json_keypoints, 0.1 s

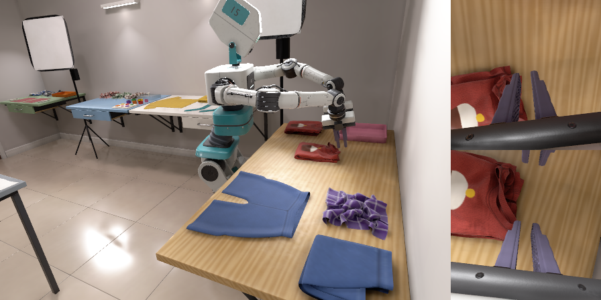R 588 -178 867, 21 35 -91, 98 -10 18, 18. L 600 -50 864, 18 3 -98, 98 -11 18, 18. Base. Camera 415 -1455 1369, -27 89 -38, 96 26 -8
{"right": {"points": [563.0, -220.6, 976.7, 569.3, -176.4, 863.7, 606.9, -180.4, 870.7]}, "left": {"points": [578.0, -53.5, 982.1, 618.6, -51.6, 867.6, 581.5, -47.5, 860.8]}, "base": [0.0, 0.0, 0.000]}

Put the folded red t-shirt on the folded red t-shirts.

{"right": {"points": [562.5, -219.7, 984.6, 570.1, -175.9, 871.5, 607.6, -179.8, 879.0]}, "left": {"points": [577.8, -53.4, 989.8, 619.7, -51.9, 875.8, 582.7, -47.9, 868.5]}, "base": [0.0, 0.2, 0.000]}
